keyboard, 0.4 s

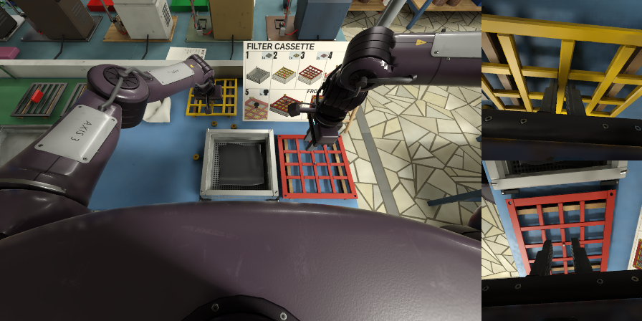R 212 485 285, 0 100 0, 0 0 100, 26. L -133 646 608, 0 90 43, -100 0 1, 11. Base. Camera 667, 0 91 42, 100 0 0

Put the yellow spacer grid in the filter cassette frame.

L> r27 s7 x11
